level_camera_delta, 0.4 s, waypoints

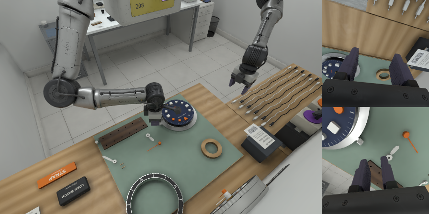R -15 658 468, 0 100 -1, 4 -1 -100, 23. L 384 565 604, 0 100 1, 63 0 -78, 60. Base. Camera 756, 1 77 64, 100 -2 0

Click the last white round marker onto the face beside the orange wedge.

R363500461501469500500 L500500500 B500500500
